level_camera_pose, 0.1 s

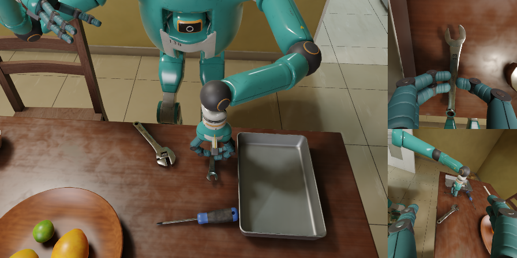R -269 429 683, 85 44 -30, -13 -36 -92, 126, tips 0 -75 146, 12 74 147, -12 74 147. L 54 735 517, 2 100 0, -100 2 6, 8, tips 0 14 129, 12 -11 131, -12 -11 131. Camera 754, 0 77 64, 100 0 0
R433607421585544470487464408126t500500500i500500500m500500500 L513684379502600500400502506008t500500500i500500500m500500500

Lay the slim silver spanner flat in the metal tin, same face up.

L516675379502600500400502496000t500496498i500504498m500504498
